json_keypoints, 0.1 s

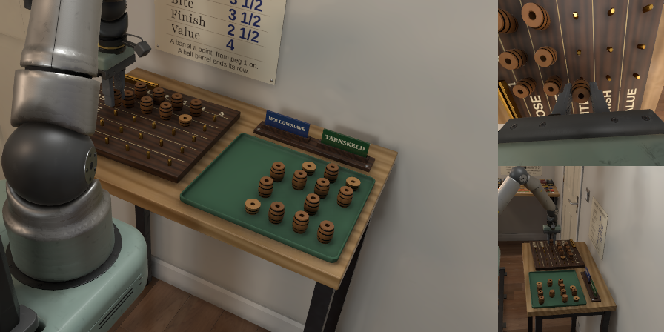R 469 246 929, 0 0 -100, -100 -5 0, 28. Base. Camera -352 -443 1526, 75 31 -59, 44 -89 9
{"arm": {"points": [469.3, 246.3, 1048.7, 493.1, 247.3, 928.7, 445.3, 245.1, 928.8]}, "base": [0.0, 0.0, 0.000]}

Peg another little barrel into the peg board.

{"arm": {"points": [469.1, 245.8, 1035.7, 488.0, 246.6, 915.7, 450.0, 244.9, 915.7]}, "base": [0.0, 0.2, 0.000]}
